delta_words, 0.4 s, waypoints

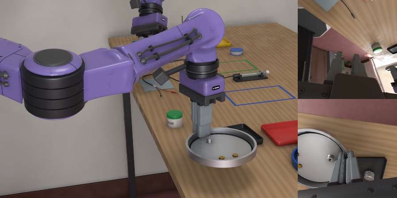R 90 452 933, 0 100 0, -49 0 87, 5. L -25 417 1329, -12 83 -55, 79 -26 -55, 22. Camera 534, -2 38 93, 100 4 0

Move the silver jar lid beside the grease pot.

R left 24 up 1 away 64 ccw 26 close 5 L right 0
